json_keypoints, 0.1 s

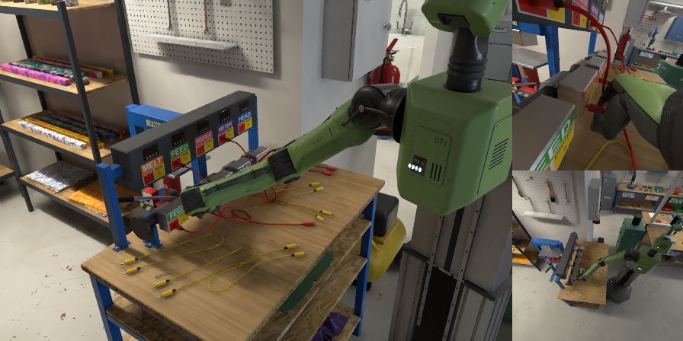R 271 -670 65, -6 -45 -89, -94 -27 20, 2, tips 17 34 106, 18 58 108, 7 45 63, -10 43 55. Base. Camera 840 394 855, -52 -71 -47, -79 61 -3
{"arm": {"points": [277.8, -616.9, 172.2, 281.4, -667.3, 62.8, 260.3, -673.3, 67.2], "thumb": [17.0, 34.3, 105.8], "index": [18.3, 58.3, 108.0], "middle": [6.6, 45.1, 62.9], "ring": [-10.1, 42.9, 55.5]}, "base": [0.0, 0.0, 0.000]}

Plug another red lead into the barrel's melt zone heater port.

{"arm": {"points": [279.4, -620.6, 174.2, 283.1, -671.5, 65.2, 264.2, -676.9, 68.9], "thumb": [20.5, 53.9, 94.1], "index": [22.8, 38.1, 94.1], "ring": [-10.0, 42.2, 55.9]}, "base": [0.0, 0.0, 0.001]}
